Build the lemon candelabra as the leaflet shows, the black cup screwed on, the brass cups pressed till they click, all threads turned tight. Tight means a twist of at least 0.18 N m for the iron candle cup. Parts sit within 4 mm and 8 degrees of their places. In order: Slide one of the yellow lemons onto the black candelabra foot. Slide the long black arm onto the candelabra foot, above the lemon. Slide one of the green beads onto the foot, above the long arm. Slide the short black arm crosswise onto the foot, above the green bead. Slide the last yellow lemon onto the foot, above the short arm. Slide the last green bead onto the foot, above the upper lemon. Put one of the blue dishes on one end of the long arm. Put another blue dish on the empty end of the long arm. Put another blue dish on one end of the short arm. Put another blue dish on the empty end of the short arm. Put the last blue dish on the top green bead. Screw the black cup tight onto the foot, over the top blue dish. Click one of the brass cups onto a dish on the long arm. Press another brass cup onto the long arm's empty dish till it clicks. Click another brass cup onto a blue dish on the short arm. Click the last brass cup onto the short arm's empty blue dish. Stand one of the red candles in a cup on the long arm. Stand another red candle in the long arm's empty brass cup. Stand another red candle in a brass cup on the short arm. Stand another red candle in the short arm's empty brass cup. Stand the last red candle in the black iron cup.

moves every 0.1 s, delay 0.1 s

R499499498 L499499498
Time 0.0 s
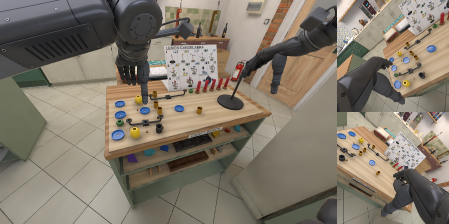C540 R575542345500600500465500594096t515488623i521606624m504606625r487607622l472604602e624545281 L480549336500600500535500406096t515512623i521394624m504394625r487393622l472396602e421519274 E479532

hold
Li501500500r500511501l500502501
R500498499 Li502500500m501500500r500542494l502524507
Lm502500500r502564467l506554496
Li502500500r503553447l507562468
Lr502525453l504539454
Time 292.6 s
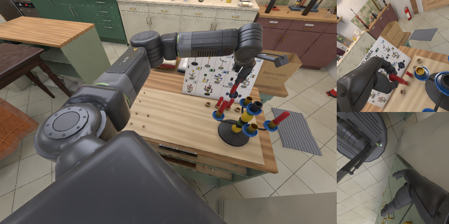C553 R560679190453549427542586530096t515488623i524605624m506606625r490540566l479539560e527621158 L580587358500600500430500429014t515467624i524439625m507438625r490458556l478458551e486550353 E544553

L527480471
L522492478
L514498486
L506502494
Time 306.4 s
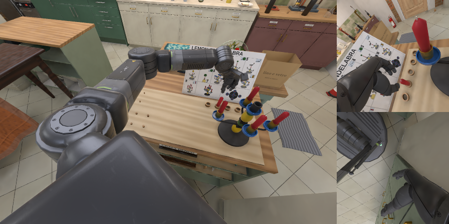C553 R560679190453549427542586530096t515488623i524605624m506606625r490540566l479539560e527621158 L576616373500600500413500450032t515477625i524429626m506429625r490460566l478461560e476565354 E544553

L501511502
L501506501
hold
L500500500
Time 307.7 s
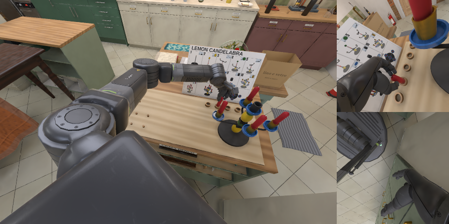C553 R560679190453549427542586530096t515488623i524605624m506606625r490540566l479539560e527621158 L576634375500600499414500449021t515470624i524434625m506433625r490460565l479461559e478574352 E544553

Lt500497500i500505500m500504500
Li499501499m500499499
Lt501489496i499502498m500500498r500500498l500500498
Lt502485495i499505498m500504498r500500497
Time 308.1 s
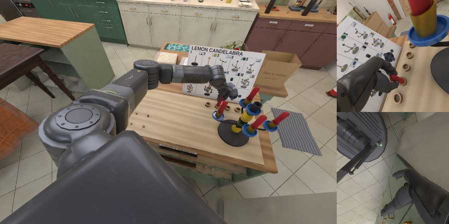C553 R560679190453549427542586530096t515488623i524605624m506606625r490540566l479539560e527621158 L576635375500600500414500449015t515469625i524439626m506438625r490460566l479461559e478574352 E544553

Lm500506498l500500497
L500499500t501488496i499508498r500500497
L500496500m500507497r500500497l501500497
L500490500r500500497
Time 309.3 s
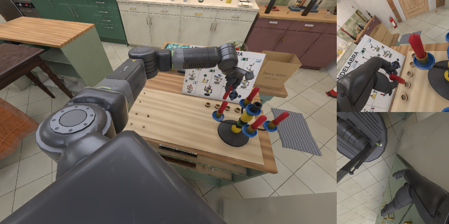C553 R560680190453549427542586530096t515488623i524605624m506606625r490540566l479539560e527621158 L577607368500600500414500449013t515467624i524439625m506438625r491459558l479460552e477562355 E544553

L508451468
L508452467r500499499l500499499
L508453465
L508456462e518475495
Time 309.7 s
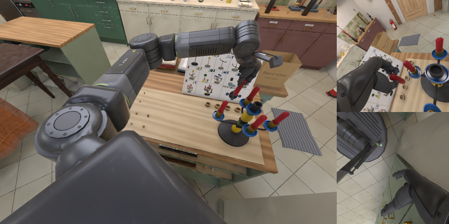C553 R560679190453549427542586530096t515488623i524605624m506606625r490540566l479539560e527621158 L580585354500600500414500449013t515467624i524439625m506438625r490458556l478459551e483551354 E544553

L509461460e520476493
L509470458e521480492
L509481460e522486491
L507491468
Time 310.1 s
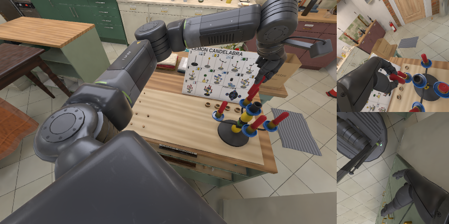C553 R560680190453549427542586530096t515488623i524605624m506606625r490540566l479539560e527621158 L584572338500600500414500449013t515467624i524439625m506438625r490458556l478459551e491543351 E544553

L505499480
L502502491500500500500
L500503499
hold
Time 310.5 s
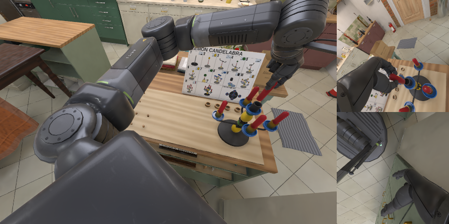C553 R560679190453549427542586530096t515488623i524605624m506606625r490540566l479539560e527621158 L585570331500600500414500449013t515467624i524439625m506438625r490458556l478459551e494542350 E544553

hold
hold
L501501499500500499500
L502503497
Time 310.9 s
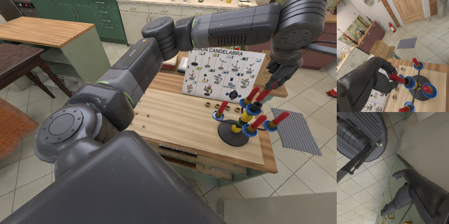C553 R560679190453549427542586530096t515488623i524605624m506606625r490540566l479539560e527621158 L585571331501600500414500449013t515467624i524439625m506438625r490458556l478459551e494543350 E544553

L502505496500500498500
L501505497500500498500
L500506499
L500508500
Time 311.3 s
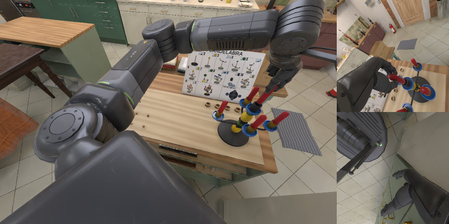C553 R560679190453549427542586530096t515488623i524605624m506606625r490540566l479539560e527621158 L586573330503600500414502449013t515467624i524439625m506438625r490458556l478459551e494544350 E544553

L500510501
L500511501
hold
L500503500
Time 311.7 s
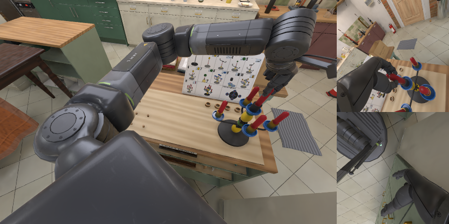C553 R560679190453549427542586530096t515488623i524605624m506606625r490540566l479539560e527621158 L586577330503600500414502449013t515467624i524439625m506438625r490458556l478459551e493546351 E544553

hold
hold
hold
L500504501
L500508501t502491497i499505498m500505498r500499500
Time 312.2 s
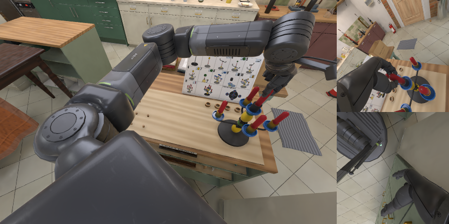C553 R560679190453549427542586530096t515488623i524605624m506606625r490540566l479539560e527621158 L586577329503600500414502449013t515467624i524439625m506438625r490458556l478459551e493546351 E544553

L500508501t501497499i499502499m500502499
L500504500t500501500i500499500m500499500r500501500
L500499500i500499500m500498500r500501500
L500496500t500501500i500498500m500498500
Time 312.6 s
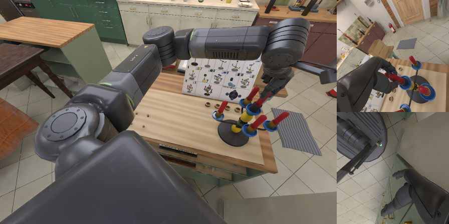C553 R560679190453549427542586530096t515488623i524605624m506606625r490540566l479539560e527621158 L586580330503600500414502449015t516468624i524438625m506438625r490458556l478459551e493548351 E544553

L499488501t500502500i500497500m500497500
L498479501t500506500i500493500m500494500r500500501l500501501
L493468504t500507500i500493500m500494500r500501504l500501503
L486461508t500506500l500502506e490479502
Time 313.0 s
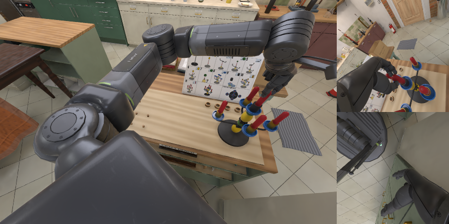C553 R560679190453549427542586530096t515488623i524605624m506606625r490540566l479539560e527621158 L585574330503600500414502449024t515472624i524433625m506432625r490459557l478459551e493545351 E544553

L472463517i499498500r500501507l501501505e475481507
L460473524e461489511
L451485529r500500504l500500502
L450492530r500500502l500500502
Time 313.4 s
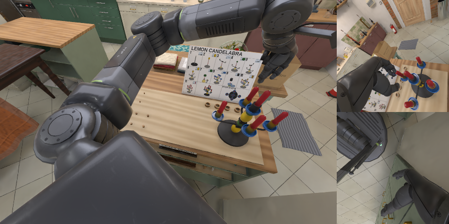C553 R560680190453549427542586530096t515488623i524605624m506606625r490540566l479539560e527621158 L576563335503600500414503449031t515476624i524429625m507429625r490460563l479460556e484540353 E544553

L452498529r500500502
L458502526l500500502
L468504520
L478504514
